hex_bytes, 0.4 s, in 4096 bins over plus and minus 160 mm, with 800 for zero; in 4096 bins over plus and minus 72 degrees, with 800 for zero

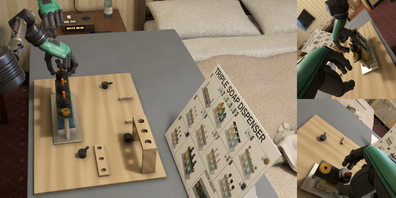R -265 753 1248, 0 100 0, 99 0 16, 39, tips 15 20 124, 24 74 125, 6 74 125, -10 41 65, -22 40 59. L -328 700 1418, 18 96 -23, -37 29 89, 20, tips 15 -29 125, 24 -64 125, 6 -64 126, -10 -40 66, -21 -39 59. Base. Camera 902, 2 56 82, 100 -4 0

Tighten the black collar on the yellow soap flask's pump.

7EF7E88027FF7F83499728008008008008008008008008008017F5814800800800800800800800800800CA6800800800800800800800800800800800800800800800800800800
